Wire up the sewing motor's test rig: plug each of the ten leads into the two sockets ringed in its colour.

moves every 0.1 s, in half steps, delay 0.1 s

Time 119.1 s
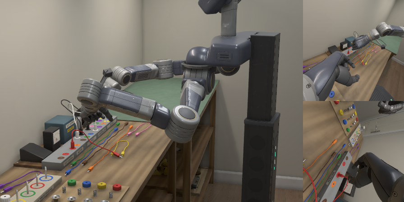C514 R432634700447581525468507406014t515527624i515568626m506543571r490541565l479539560e512591775 L457612642549570551572500431014t515473625i515433625m506457574r490460566l479461559e522603592

Rm500500502
Rm500500502
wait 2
B500500505
B500499519
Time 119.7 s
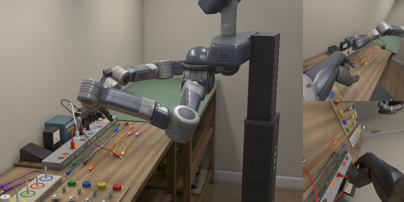C514 R432634700447581524468507406014t515527624i515568626m506543574r490540566l479539560e512591775 L457612642549570551572500431014t515473625i515433625m506457574r490460566l479461559e522603592

B500499537
B500499548
B500499549
B500498539
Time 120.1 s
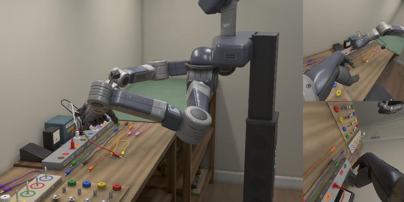C514 R433634686445581519477507403014t515527624i515568626m506543574r490540566l479539560e505591768 L463612630544571556578500438014t515473625i515433625m506457574r490460566l479461559e533603587

B500499522
hold
hold
hold
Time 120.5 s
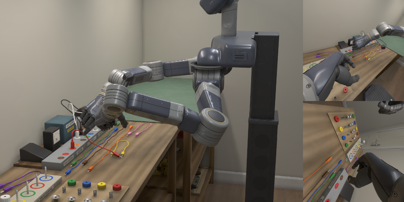C514 R435634675443581515485507401014t515527624i515568626m506543574r490540566l479539560e500591763 L470611622539570559583500444014t515473625i515433625m506457574r490460566l479461559e542603584

hold
hold
hold
hold
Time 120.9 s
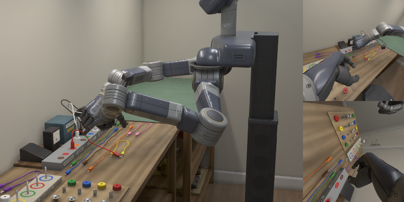C514 R435634675443581515484507401014t515527624i515568626m506543574r490540566l479539560e500591763 L469612622540570559583500444014t515473625i515433625m506457574r490460566l479461559e542603584

hold
hold
R504498502498502496500
R506498506496508486500
R510498514494514476500
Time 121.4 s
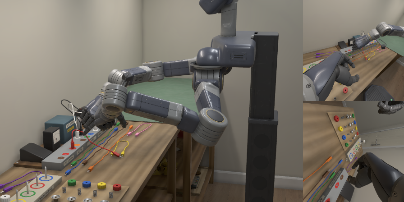C514 R435634675445582515484507402014t515527624i515568626m506543574r490540566l479539560e500591763 L469612622540570559583500444014t515473625i515433625m506457574r490460566l479461559e542603584

R514500524490520466500
R520504532486522460500
R524508540484524458500
R528510546484524458500e506512530
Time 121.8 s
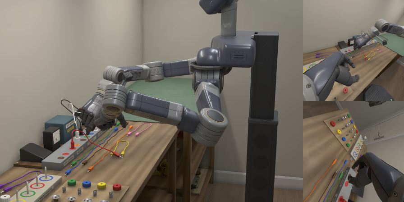C514 R438635680468594514472505404014t515527624i515568626m506543574r490540566l479539560e501592764 L469612622540570559583500444014t515473625i515433625m506457574r490460566l479461559e542603584

R532514550482524458500
R536518552480522460500
R538522554478522460500
R536524554476524462500
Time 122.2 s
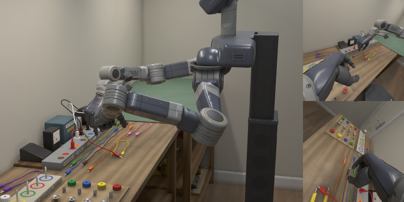C514 R446639690501600503457503410014t515527624i515568626m506543574r490540566l479539560e503598772 L469612622540570559583500444014t515473625i515433625m506457574r490460566l479461559e542603584

R534528552474522462500
R532532550472522464500e534552544
R526538544472522466500e538552538
R522540536472520468500e538554526
